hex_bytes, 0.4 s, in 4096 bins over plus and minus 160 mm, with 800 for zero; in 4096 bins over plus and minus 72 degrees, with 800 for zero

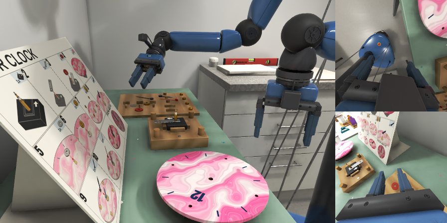R -97 197 783, -37 56 -74, -90 0 45, 36. L 266 242 489, 0 100 0, -92 0 38, 94. Base. Camera 1157, 0 36 93, 100 -1 0

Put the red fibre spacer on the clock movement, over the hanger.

6537FC9228008008009E88028019FF800800800000800800800
